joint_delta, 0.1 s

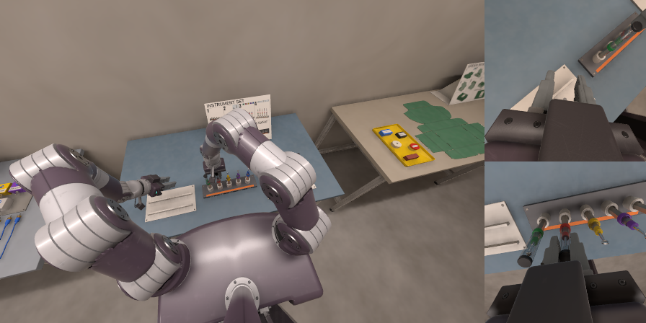R joints -31 35 35 82 0 28 30, 414 23 156, 0 0 -100, 0 -100 0, 18. L joints 34 25 49 95 -96 -42 17, 421 249 179, 43 -52 -74, -76 -65 1, 34. Torso joints 856. Base. Camera 11 -14 890, 53 -12 -84, -23 -97 0

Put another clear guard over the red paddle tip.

R500501499498500502500516 B500500500
